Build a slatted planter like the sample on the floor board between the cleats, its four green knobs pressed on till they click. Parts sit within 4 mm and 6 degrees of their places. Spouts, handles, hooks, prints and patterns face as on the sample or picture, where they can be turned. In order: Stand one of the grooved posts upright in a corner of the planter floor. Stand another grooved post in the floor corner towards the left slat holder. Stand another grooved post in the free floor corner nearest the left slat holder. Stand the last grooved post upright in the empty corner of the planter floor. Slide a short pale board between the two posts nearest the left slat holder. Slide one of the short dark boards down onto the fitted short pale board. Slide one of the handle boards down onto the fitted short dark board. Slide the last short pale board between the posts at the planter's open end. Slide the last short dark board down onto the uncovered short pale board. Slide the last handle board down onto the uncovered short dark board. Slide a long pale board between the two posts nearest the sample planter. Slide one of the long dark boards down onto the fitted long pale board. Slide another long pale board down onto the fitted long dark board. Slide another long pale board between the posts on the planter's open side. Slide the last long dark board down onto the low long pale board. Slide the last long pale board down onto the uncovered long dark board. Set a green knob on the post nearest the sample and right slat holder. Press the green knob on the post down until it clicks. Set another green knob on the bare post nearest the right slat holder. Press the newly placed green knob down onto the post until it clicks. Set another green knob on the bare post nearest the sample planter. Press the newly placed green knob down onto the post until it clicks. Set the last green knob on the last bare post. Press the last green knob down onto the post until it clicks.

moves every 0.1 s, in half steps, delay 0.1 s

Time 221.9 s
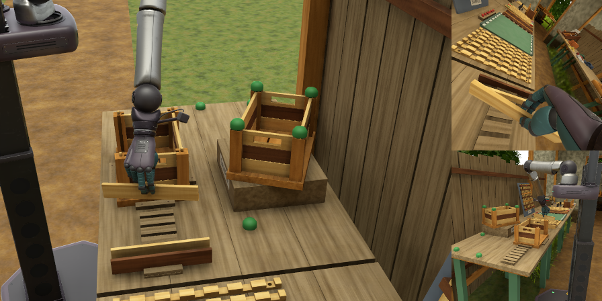C531 R452696546504600503482503402005t514537624i524557626m506558625r490542556l478542551e453580634

R458416582506550498500e496500647
R457428588506550495500
R454444593507552496500
R449456600507552496500
R446470606506552498500
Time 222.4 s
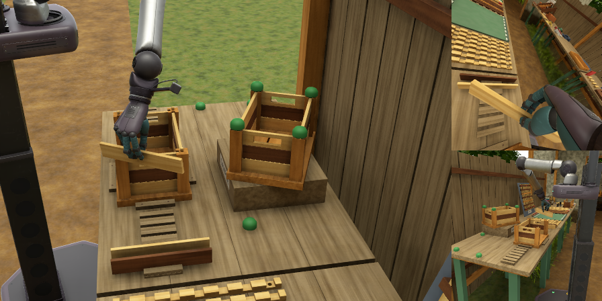C531 R444682564509600505449509414005t514537624i524557626m506558625r490542556l478542551e451578659

R443484611506550498500
R443494614506550498500e467500593
R443502617507550496500e464498587
R443508617507550496500
R440512616507550496500
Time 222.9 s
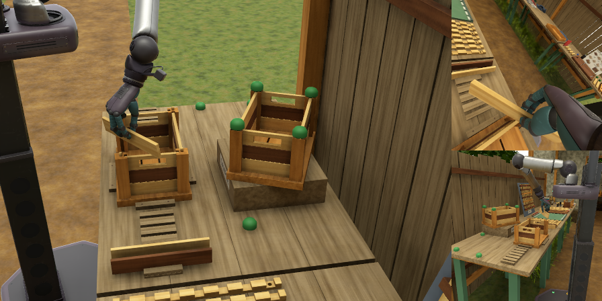C531 R433681588513599505423513438005t514537624i524556626m506558625r490542556l478542551e444577678

R440516616507550496500
R441518615507550496500
R444520610507548496500e466488549
R449520600507544496500
R459518581506536498500
